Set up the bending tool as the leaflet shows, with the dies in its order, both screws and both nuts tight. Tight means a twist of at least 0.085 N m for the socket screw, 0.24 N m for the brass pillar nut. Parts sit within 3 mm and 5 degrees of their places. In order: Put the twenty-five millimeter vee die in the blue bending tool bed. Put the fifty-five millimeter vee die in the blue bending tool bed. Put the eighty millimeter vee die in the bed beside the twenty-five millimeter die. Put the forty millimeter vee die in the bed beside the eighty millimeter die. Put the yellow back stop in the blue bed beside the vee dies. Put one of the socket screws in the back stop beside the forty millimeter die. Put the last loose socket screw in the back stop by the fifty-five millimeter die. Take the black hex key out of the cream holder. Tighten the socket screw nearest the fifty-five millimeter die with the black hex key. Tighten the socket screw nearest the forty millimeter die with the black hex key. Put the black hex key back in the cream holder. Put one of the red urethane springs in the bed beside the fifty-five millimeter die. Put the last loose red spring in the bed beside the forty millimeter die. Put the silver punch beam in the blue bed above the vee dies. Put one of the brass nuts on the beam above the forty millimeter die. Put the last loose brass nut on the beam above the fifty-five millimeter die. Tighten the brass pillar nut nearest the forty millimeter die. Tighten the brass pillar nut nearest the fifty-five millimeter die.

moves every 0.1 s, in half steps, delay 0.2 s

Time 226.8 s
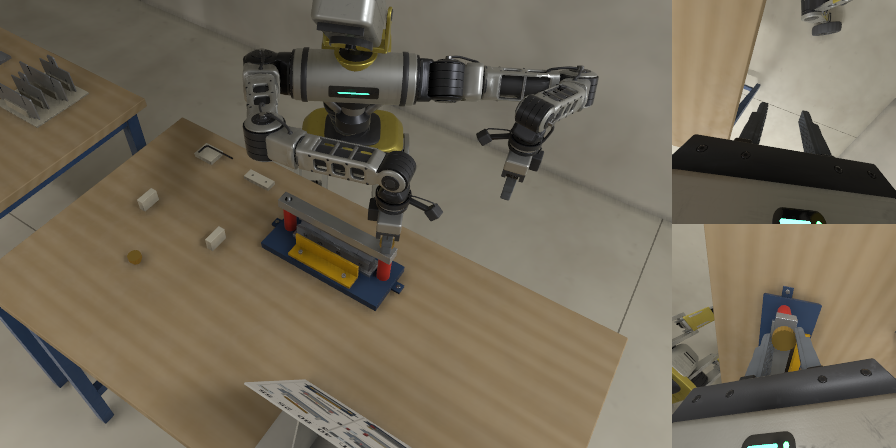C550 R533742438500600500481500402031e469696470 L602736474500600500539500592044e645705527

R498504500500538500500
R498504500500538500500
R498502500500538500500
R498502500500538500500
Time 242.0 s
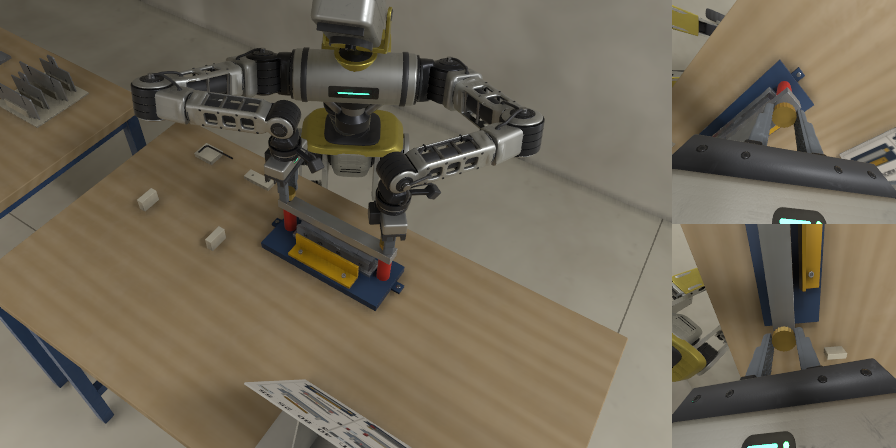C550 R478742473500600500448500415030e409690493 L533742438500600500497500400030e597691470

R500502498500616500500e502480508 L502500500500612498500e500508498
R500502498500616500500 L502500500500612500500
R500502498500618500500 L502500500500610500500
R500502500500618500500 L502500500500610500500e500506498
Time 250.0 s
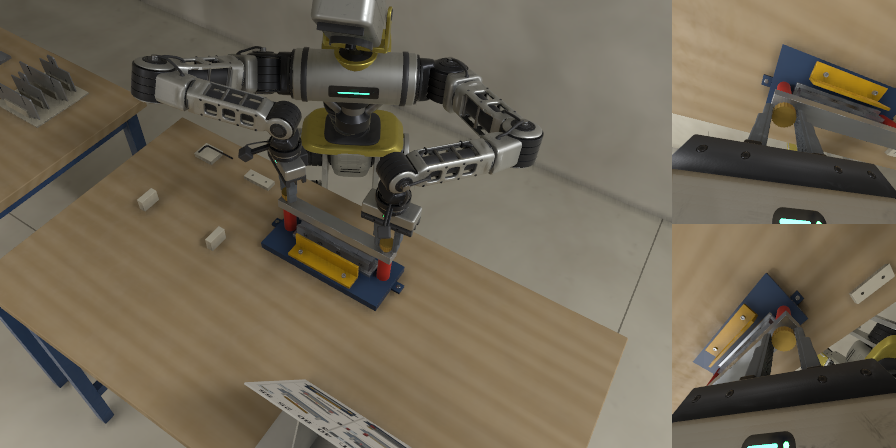C550 R478742473500600500466500594031e410681496 L533743438500600500417500555031e597697469

hold
L500500500500500500500
R500500498500500500514 L500500500500500500515
R500500498500500500507 L500500500500500500507
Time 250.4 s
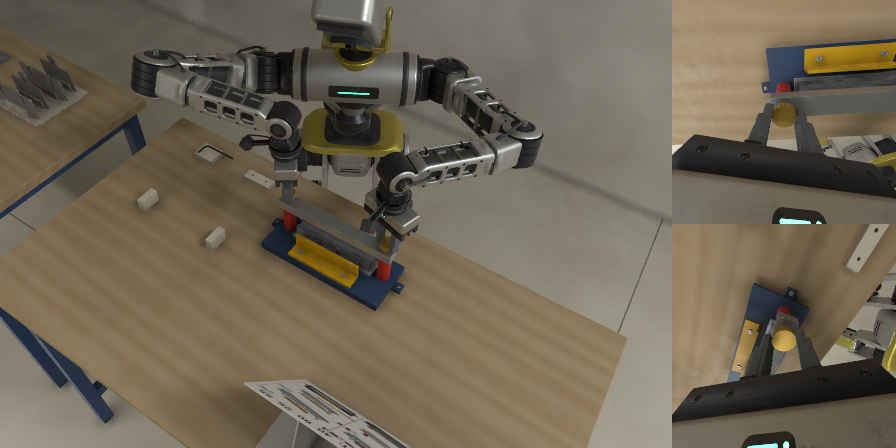C550 R478742473500600500494500600031e411679497 L533743438500600500435500576031e597697469

hold
hold
R500500502500492500500 L500500500500492500500
R500500500500452500500 L500500500500454500500
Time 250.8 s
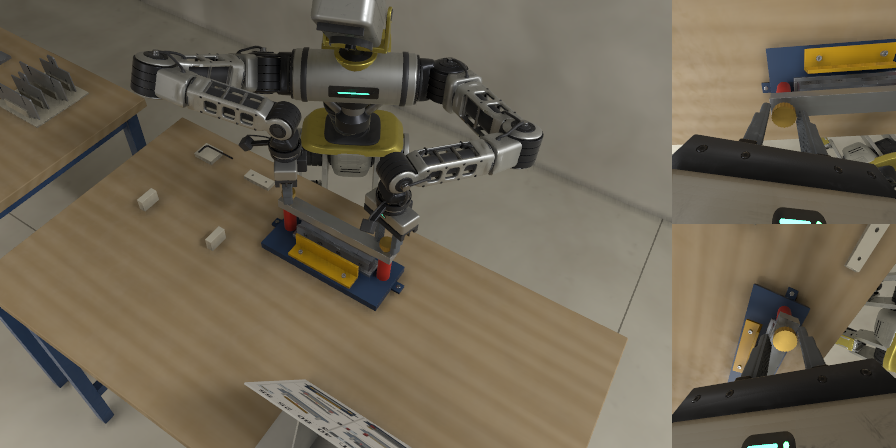C550 R478742473500600500494500600038e410679497 L533743438500600500436500576038e597697469

R500500500500410500500 L500500500500412500500
R500500500500394500500 L500500500500394500500e503488504
R500500500500390500500 L500500500500390500500
R500500500500390500500e497514495 L500500500500388500500
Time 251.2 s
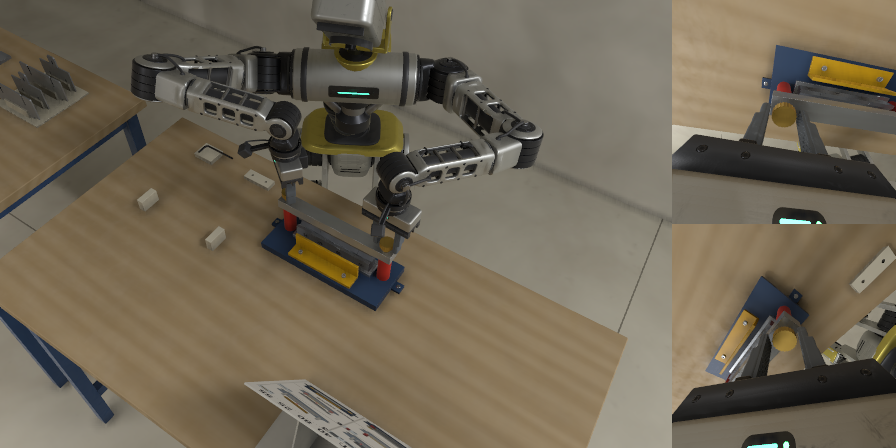C550 R478742473500600500460500592038e410681496 L533743438500600500413500550038e597697469

R500500500500390500500 L500500500500390500500
R500500500500390500500 L500500500500390500500e498488502
R500502500500390500500 L500500500500390500500
R500500498500390500500 L500500498500390500500
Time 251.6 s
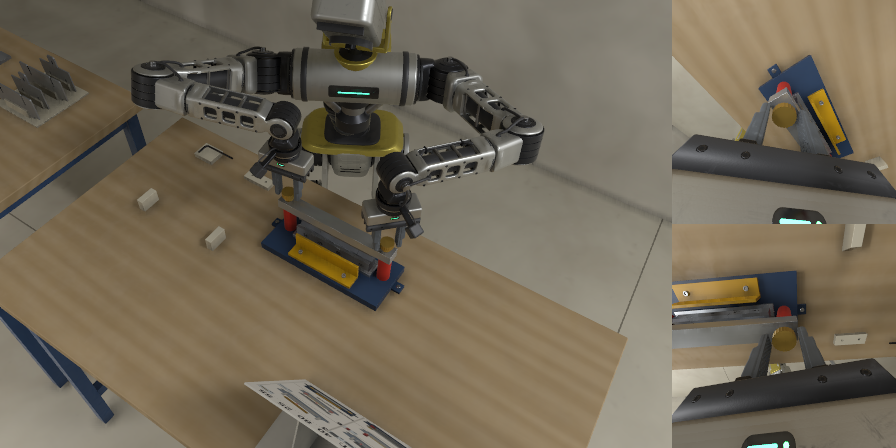C550 R478742473500600500405500531038e409685494 L533743438500600500405500468038e597694470

R500500500500390500500e499512496 L500500500500390500500e498486502
R502500500500390500500 L500500500500390500500
R502500500500390500500 L500500500500390500500
R500500500500390500500e499514496 L500500500500390500500e499486504
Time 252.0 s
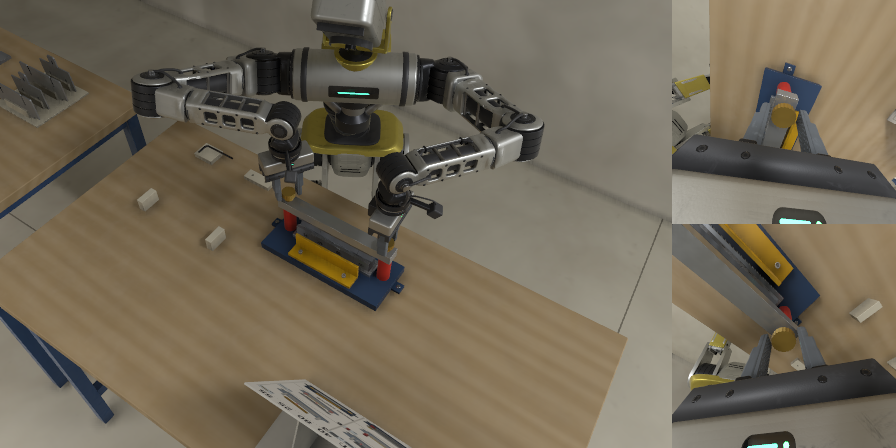C550 R478742473500600500414500450038e409688493 L533743438500600500461500408038e597692470

R500500500500390500500 L500500500500390500500
R500500502500390500500 L500500500500390500500
R500500500500388500500e499512496 L500500500500390502500e499484504
R500500500500388500500 L500500500500390502500
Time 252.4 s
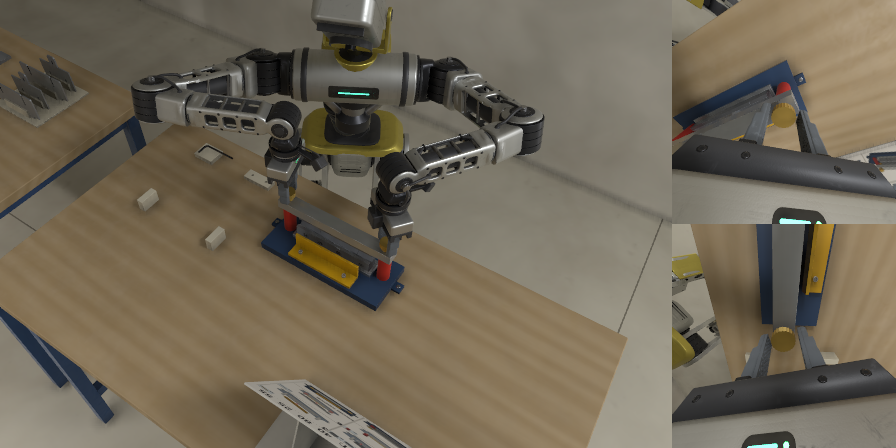C550 R478742473500600500480500402038e409692492 L533743438500600500543500410038e597689471

R500500502500390500500 L500500500500390500500
R500502500500390500500 L500500500500390500500e497484505
R498502500500390500500 L500500500500390500500
R500500500500390500500e502508498 L500500500500390500500e495482505
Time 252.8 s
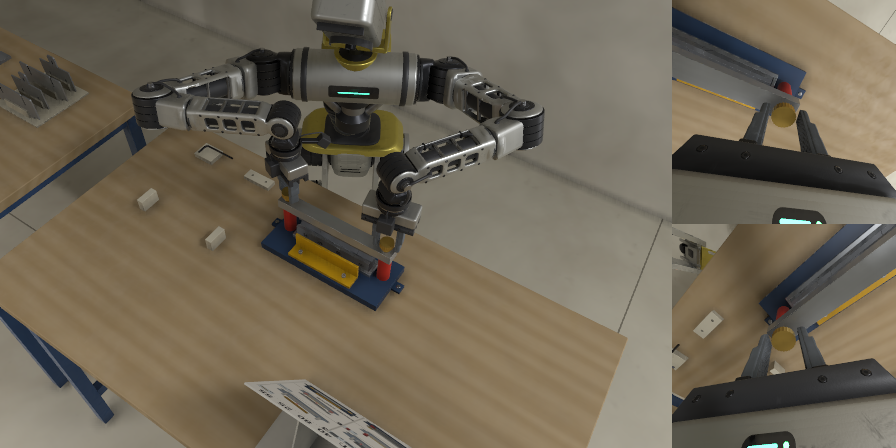C550 R479742473500600500561500421038e409695491 L533743438500600500596500472038e597686472

R500500500500390502500 L500500500500390500500
R500500500500390502500 L500498500500390500500
R500500500500390500500 L500500500500390500500e495480507
R500500500500390500500 L500500500500390500500
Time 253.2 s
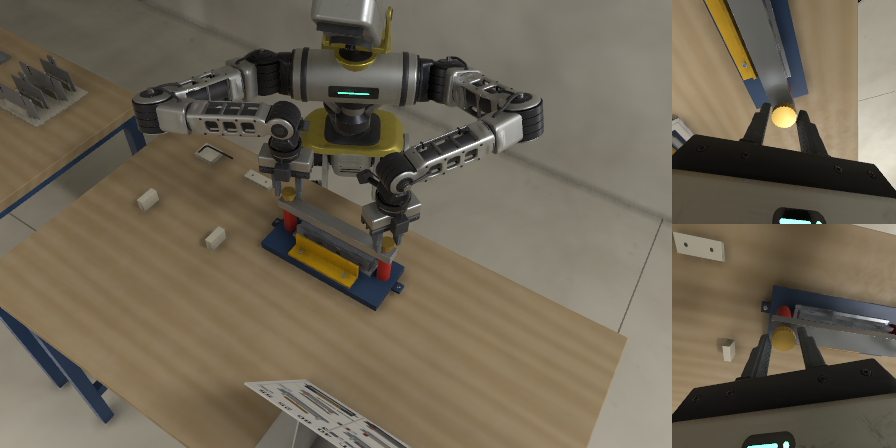C550 R478742473500600500600500493038e409698490 L533743438500600500585500553038e596682473

R498500500500398500500e502510498 L500500500500396500500
R500500500500436500500 L502500500500436500500
L500500500
L500500500500498500500
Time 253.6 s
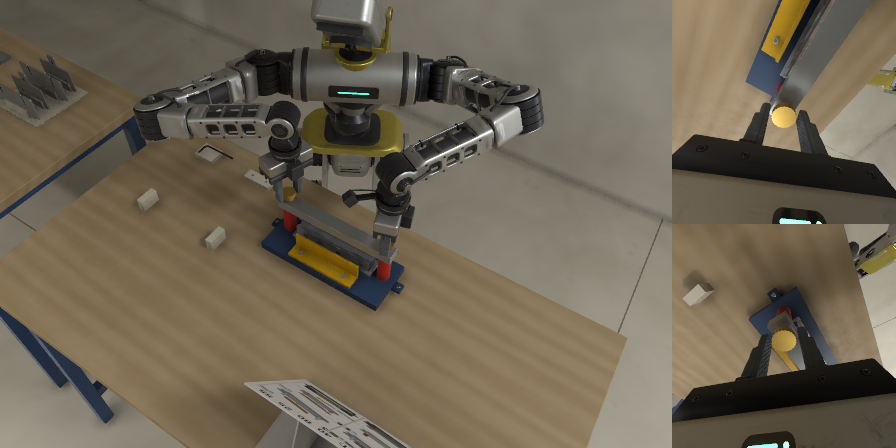C550 R478742473500600500573500568038e409701489 L533743438500600500518500598038e594678474

hold
R500500500500500500462 L500500500500500500462
hold
hold
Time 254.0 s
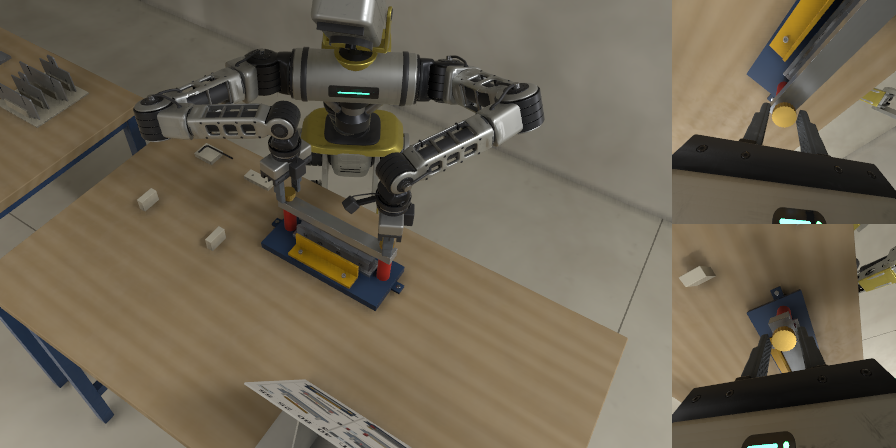C550 R478742473500600500566500575038e409701489 L533743438500600500509500600038e594678474

hold
R500500500500508500500 L500500500500508500500
R500500500500546500500 L500500500500546500500
R500500500500588500500e499486504 L500500500500588500500e505512497
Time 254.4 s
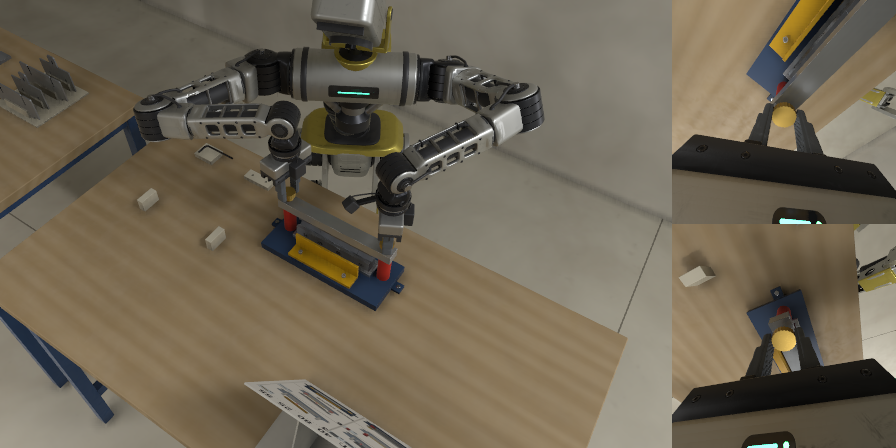C550 R478742473500600500566500575030e409701489 L533743438500600500509500600030e594678474

R500500500500608500500 L500500500500608500500
R500500500500610500500 L500500500500610500500
R500500500500610500500 L500500500500610500500e505516495
R500500500500610500500 L500500500500610500500
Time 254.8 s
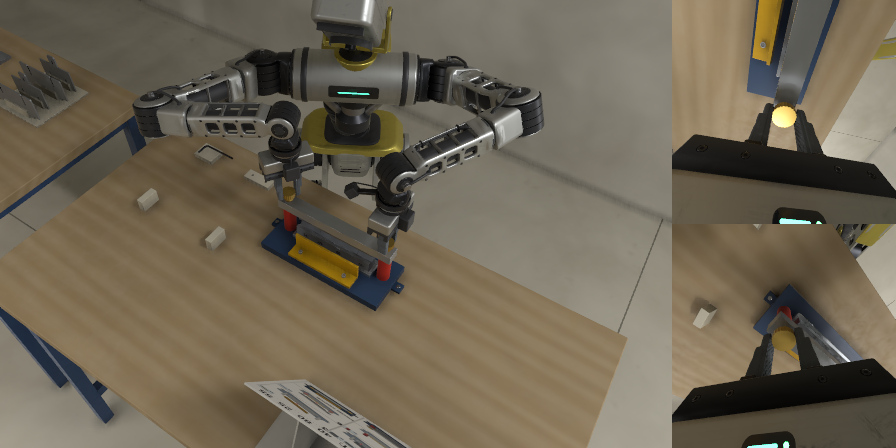C550 R478742473500600500596500528030e409699490 L533743438500600500561500580030e595681473

R500500500500610500500e501484504 L500500500500610500500
R502500500500610500500 L500500500500610500500
R502500500500610500500 L500500500500610500500e504512497
R502500500500610500500 L500500500502610500500
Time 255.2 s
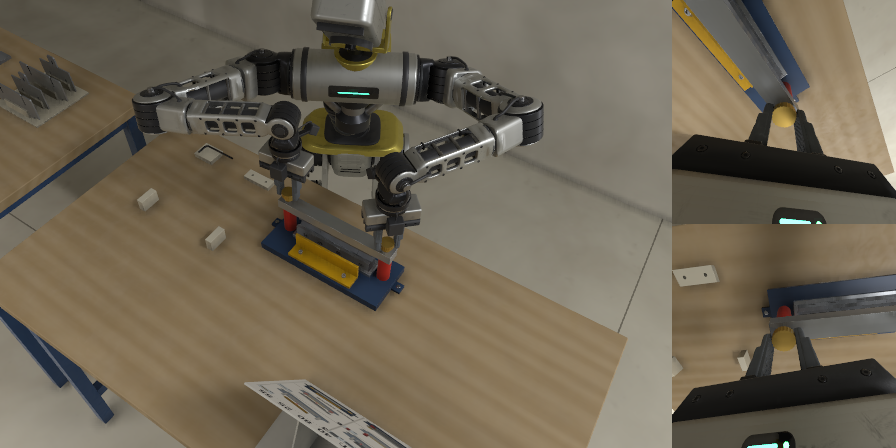C550 R478742473500600500585500447030e409696491 L533743438500600500600500508030e596685472

R502500500500610500500e497480507 L500500500500610500500
R502500498500610500500 L500500500500610500500
R502500498500610500500 L500500500500612500500e502510498
R502500498500612500500 L502500500500612500500
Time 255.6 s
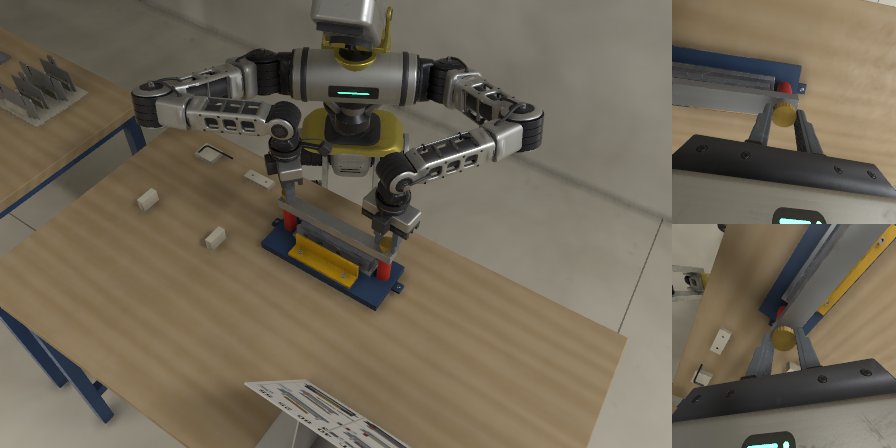C550 R478742473500600500517500401030e409693491 L533743438500600500572500431030e597688471

R502500498500612500500 L502500500500610500500
R502500498498610500500 L502500500500610500500e499512496
R500500498498610500500e502480508 L502500500500610500500
R500500498500610500500 L502500500500610500500
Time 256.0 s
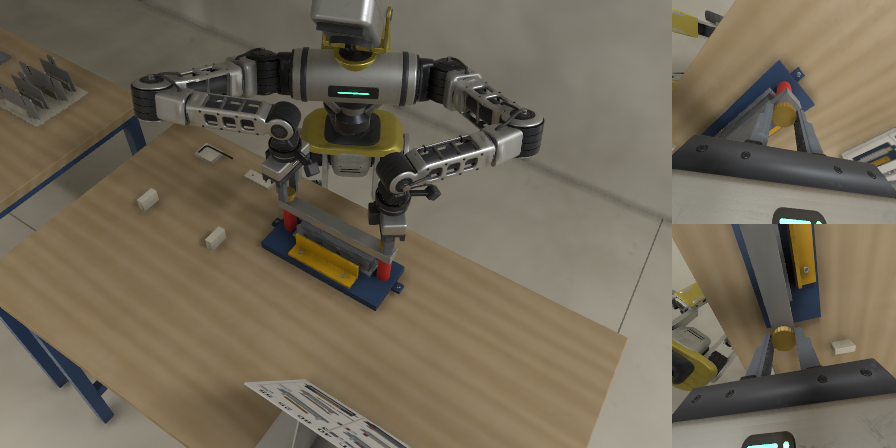C550 R478742473500600500437500422030e409690492 L533743438500600500495500400030e597691470

R500500498500610500500 L502500500500610500500e500506498
R500500498498610500500 L502500500500610500500
R500500498500610500500 L502500500500610500500
R500500498500610500500e503480505 L502500500500610500500e498508500
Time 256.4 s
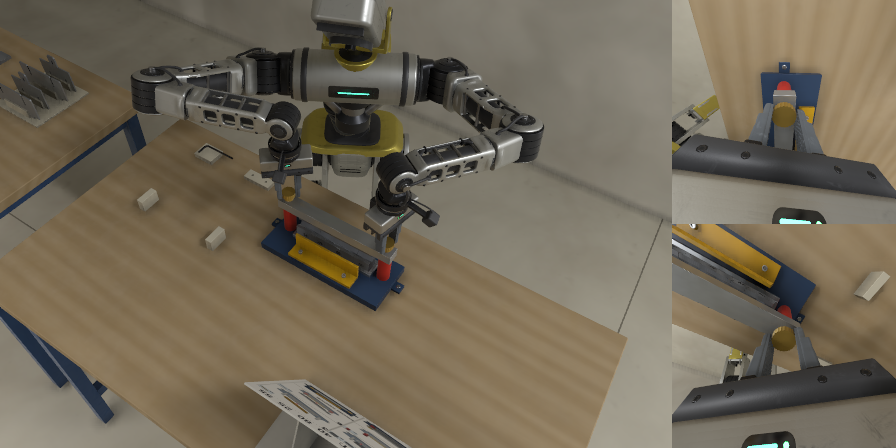C550 R478743473500600500400500495030e409687494 L533743438500600500422500437030e597693470

R500500498500610502500 L502500500500610500500
R500500498500610500500 L502500498500610500500
R500500498500610500500 L500500498500610500500e498504498
R500500498500604502500 L500500498500604500500
